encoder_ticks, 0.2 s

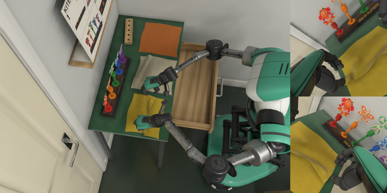R joints 83 24 -63 84 42 -79 46, 666 -56 840, 0 -1 -100, 100 10 0, 31, tips 15 24 124, 24 70 126, 7 70 125, -9 40 65, -21 39 59. L joints 118 39 -111 88 71 -52 52, 670 145 840, 0 1 -100, -99 12 0, 27, tips 14 -26 124, 25 -67 127, 5 -69 126, -10 -41 61, -21 -40 55. Torso joints 148. Base. Camera 542 682 2293, 9 -44 -89, -99 -17 -2
2997,2323,1328,3000,2520,1152,2567,31,15,24,124,24,70,126,7,70,125,-9,40,65,-21,39,59,3387,2489,786,3047,2861,1461,2642,27,14,-26,124,25,-67,127,5,-69,126,-10,-41,61,-21,-40,55,148,0,0,2048

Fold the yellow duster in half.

2992,2322,1326,3002,2516,1155,2572,52,15,13,124,24,80,125,6,81,125,-9,40,65,-21,39,60,3383,2489,784,3049,2853,1464,2648,54,13,-12,124,24,-82,125,6,-82,125,-10,-40,66,-21,-39,59,148,0,0,2048
